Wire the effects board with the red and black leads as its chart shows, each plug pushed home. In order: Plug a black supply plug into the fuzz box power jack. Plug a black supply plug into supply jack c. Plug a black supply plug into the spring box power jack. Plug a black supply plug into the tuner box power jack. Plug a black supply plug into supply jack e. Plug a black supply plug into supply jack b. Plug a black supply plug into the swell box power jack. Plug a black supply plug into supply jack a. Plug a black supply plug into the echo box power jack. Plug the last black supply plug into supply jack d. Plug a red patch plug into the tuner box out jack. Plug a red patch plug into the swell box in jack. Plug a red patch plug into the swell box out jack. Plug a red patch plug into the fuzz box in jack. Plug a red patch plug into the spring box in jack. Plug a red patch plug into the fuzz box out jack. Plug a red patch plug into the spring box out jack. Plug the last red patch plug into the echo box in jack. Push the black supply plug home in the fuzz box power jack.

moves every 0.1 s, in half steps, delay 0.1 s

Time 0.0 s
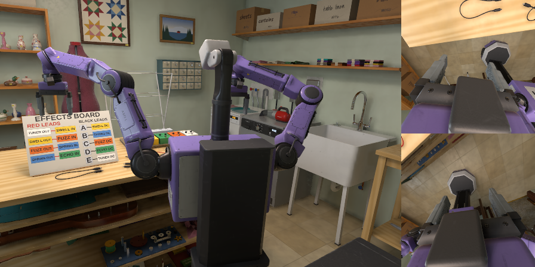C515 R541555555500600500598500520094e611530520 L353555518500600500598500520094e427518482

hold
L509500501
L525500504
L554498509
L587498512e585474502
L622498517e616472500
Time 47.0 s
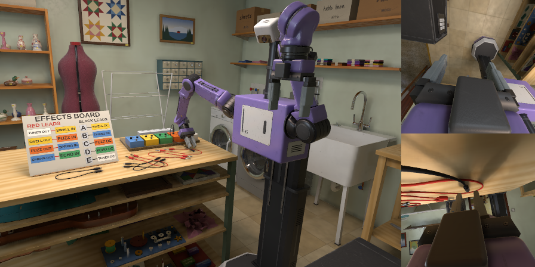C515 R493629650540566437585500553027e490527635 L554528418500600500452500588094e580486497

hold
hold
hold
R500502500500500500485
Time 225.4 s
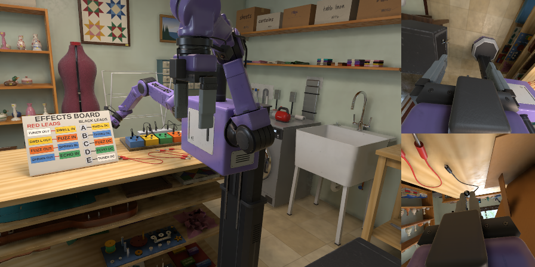C515 R351607646434566465547500412010e431532608 L493528383500600500451500587094e518485462

R595366529e526412466
R594366527e519426462
R590366522501496497500e513438457
R584364515502492493500e512448462
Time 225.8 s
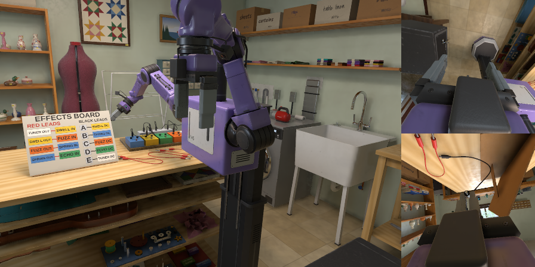C515 R367584651434566465547500412010e436515603 L493528383500600500451500587094e518485462

R575360504506484487500e513454464
R567356492511478482500e521454469
R562352483515472476500e526456472
R557350476518468473500e524464477
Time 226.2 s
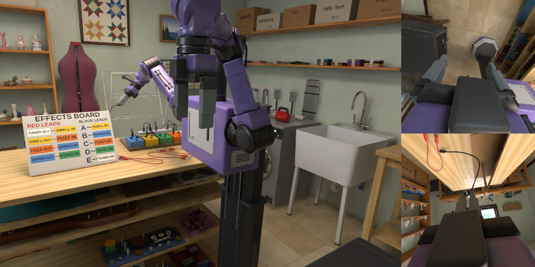C515 R380560652442572463554501416010e439506596 L493528383500600500451500587094e518485462

R553356475520468472500e526470485
R547370475521470474500e530474494
R538394481516476480500e531482504
R527422486514482485500e523488507
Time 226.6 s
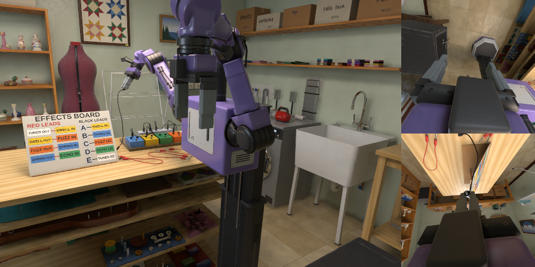C515 R389537649460584463568501427010e444500593 L493528383500600500451500587094e518485462

R516452492507488491500e515494507
R507476495504494494500
hold
hold
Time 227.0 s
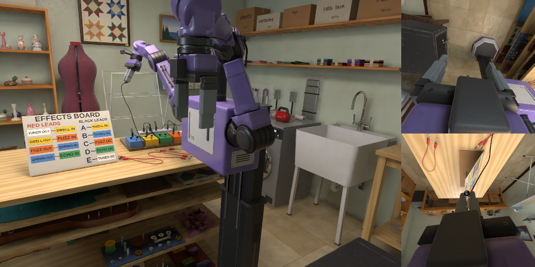C515 R392528648467588465573500431010e447498594 L493528383500600500451500587094e518485462

hold
hold
hold
hold
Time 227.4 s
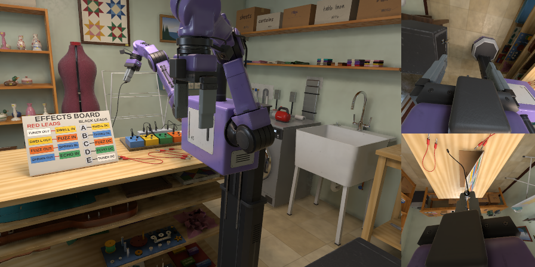C515 R392528648467588465573500431010e447498594 L493528383500600500451500587094e518485462

R505500483500492500500
R509500465500484500500
R518498430500470500500
R529498399500458500500e503462423
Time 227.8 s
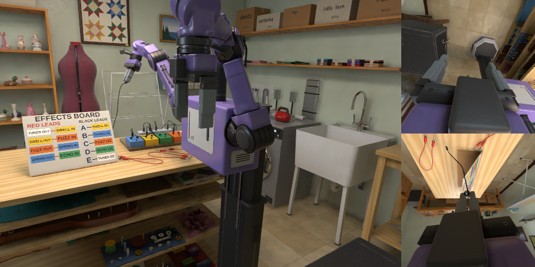C515 R393529644469588464576500435010e447497592 L493528383500600500451500587094e518485462

R536496365500444500500e507458398
R541498344499436498500e513460383
R536498335499432498500e518466382
R526500337497438499500e520474387
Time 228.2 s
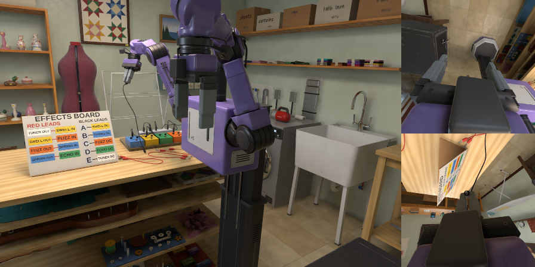C515 R399528622481588456593501462010e449490576 L493528383500600500451500587094e518485462

R496500347497452499500e517484401
R464500358497468499500e509496416
R426498371499486498500e495506436
R397500379499502498500e481514452
